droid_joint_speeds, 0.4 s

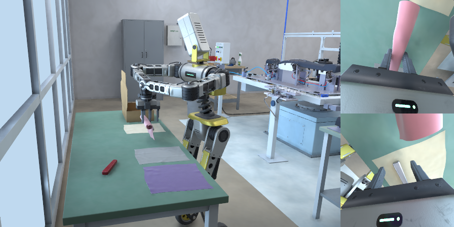R joints 91 31 -106 118 -96 76 -157, 346 -81 77, 0 0 -100, 90 -43 0, 70. L joints 81 22 -85 93 82 -92 -35, 445 51 117, 0 0 -100, -96 27 0, 29. Torso joints 455. Base. Camera 1180 1539 580, -50 -83 -25, -86 51 2

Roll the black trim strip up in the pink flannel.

[0.00, 0.00, 0.00, 0.00, 0.00, 0.00, 0.00, 0.37, -0.06, 0.12, -0.04, 0.26, -0.29, 0.20, 0.17, 0.79, 0.000, 0.000, 0.000, 0.000]
